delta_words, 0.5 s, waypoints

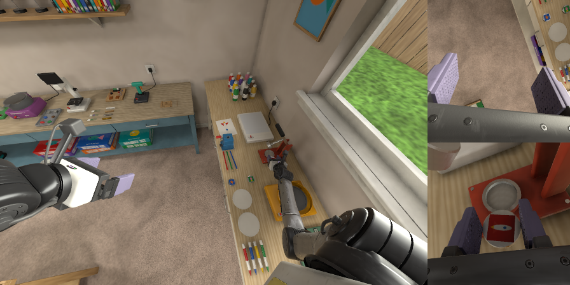R 391 828 449, 5 48 87, 100 0 -6, 48. L -251 323 134, 15 84 53, 93 7 -37, 94. Base. Camera 913, 0 82 57, 100 0 0

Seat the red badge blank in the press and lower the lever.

R right 1 down 2 away 20 close 4 B500500500
